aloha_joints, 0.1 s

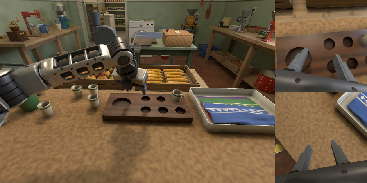R joints 93 79 -73 117 113 -86 -31, 376 -265 934, 12 40 -91, 95 -30 0, 46. L joints 84 38 -75 98 63 -82 51, 564 148 880, 50 -6 -86, -12 -99 0, 62. Torso joints 273. Base. Head 15 33. Camera 126 23 1167, 81 22 -54, 26 -97 0
[1.459, 0.666, -1.311, 1.703, 1.098, -1.435, 0.890, 0.57, 1.619, 1.371, -1.282, 2.043, 1.969, -1.496, -0.544, 0.42, 0.273, 0.000, 0.000, 0.000, 0.263, 0.575]

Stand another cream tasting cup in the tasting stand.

[1.435, 0.789, -1.285, 1.783, 1.110, -1.450, 0.904, 0.57, 1.620, 1.371, -1.282, 2.043, 1.968, -1.496, -0.543, 0.42, 0.273, 0.000, 0.000, 0.000, 0.262, 0.575]
